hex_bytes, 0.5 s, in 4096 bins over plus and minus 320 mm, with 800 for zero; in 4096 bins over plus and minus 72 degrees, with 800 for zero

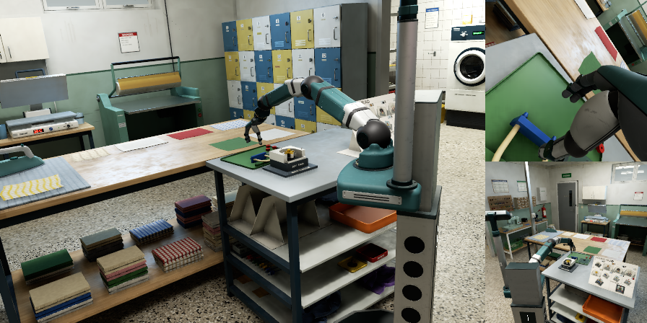R 19 510 2005, 9 99 7, -64 0 77, 77, tips 15 2 124, 23 93 126, 7 96 125. Base. Camera 624, -2 29 96, 100 8 0

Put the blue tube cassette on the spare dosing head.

8237ED8797F97E67D8A3A8008798027FF77D80380077B7FD800800800
